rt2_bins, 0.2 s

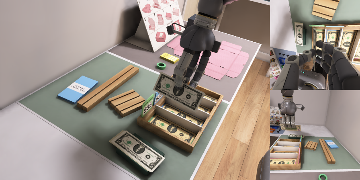R 456 -96 188, 5 32 -95, -13 -94 -32, 0, tips 0 -10 174, 30 10 178, 0 12 177, -30 11 178. Camera 330 522 602, 33 -73 -60, -87 -48 10

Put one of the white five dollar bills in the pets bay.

0 121 91 132 127 128 131 255 128 128 128 128 128 128 128 128 128 128 128 128
